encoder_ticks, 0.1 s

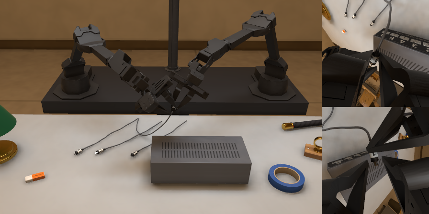R joints 34 43 49 42 71 20, 493 -21 979, -11 69 -71, -6 71 70, 28. L joints 48 32 68 8 42 37, 468 -11 976, 35 -52 -78, 22 85 -47, 13. Camera 1416 -50 1516, -87 -1 -50, -1 100 0
2436,2543,2603,2526,2856,2274,28,2595,2407,2823,2134,2525,2464,13

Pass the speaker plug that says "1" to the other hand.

2435,2543,2603,2526,2860,2274,28,2595,2407,2823,2134,2525,2464,8
